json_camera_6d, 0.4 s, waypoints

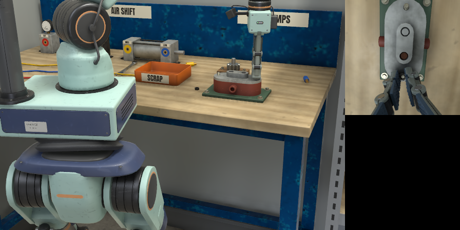R 249 -131 1444, 2 93 37, 10 -37 93, 12. Camera 487, -2 -93 -36
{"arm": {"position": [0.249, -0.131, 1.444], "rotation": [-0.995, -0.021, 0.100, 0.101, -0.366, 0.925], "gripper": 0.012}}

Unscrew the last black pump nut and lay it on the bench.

{"arm": {"position": [0.253, -0.133, 1.445], "rotation": [-0.664, 0.294, -0.687, -0.747, -0.232, 0.623], "gripper": 0.000}}
